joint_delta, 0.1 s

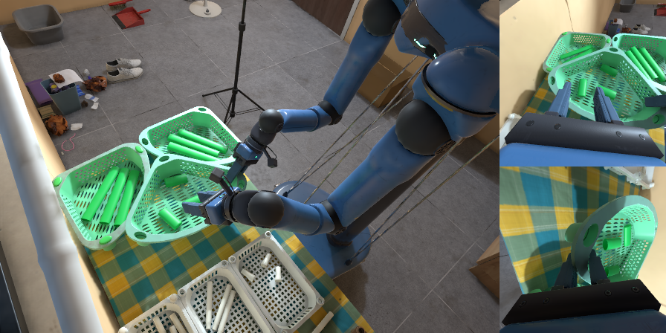R joints -39 1 114 6 -76 79, 446 111 101, 43 48 -76, 48 60 64, 25. L joints 26 7 129 37 -96 129, 532 288 239, 71 -32 -62, -57 -78 -25, 44. Torso joints 566. Base. Camera 457 650 922, -7 -58 -81, -99 -6 13

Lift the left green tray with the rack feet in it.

R500512534499460504475
